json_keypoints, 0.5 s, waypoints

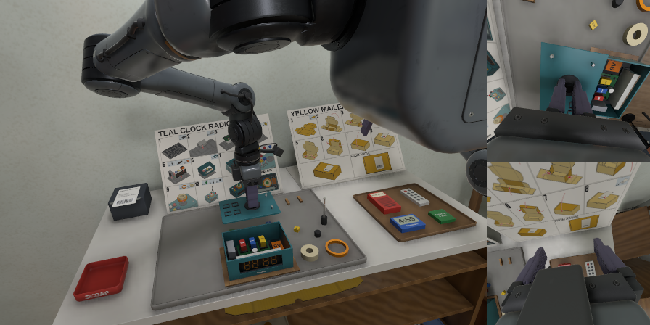R 537 -260 214, 42 0 -91, 0 -100 0, 94. L 394 215 121, 0 0 -100, -100 1 0, 17. Base. Camera -278 320 557, 90 -12 -42, -18 -98 -10
{"right": {"points": [486.7, -260.4, 322.7, 537.4, -203.0, 214.2, 537.4, -317.0, 213.8]}, "left": {"points": [393.8, 215.2, 240.5, 375.9, 215.3, 120.5, 412.7, 214.8, 120.6]}, "base": [0.0, 0.0, 0.000]}

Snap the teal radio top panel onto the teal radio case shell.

{"right": {"points": [486.4, -260.3, 323.0, 537.1, -203.0, 214.4, 537.2, -317.0, 214.0]}, "left": {"points": [293.2, 222.9, 237.6, 283.7, 222.8, 117.5, 303.7, 222.7, 117.6]}, "base": [0.0, -0.1, 0.000]}
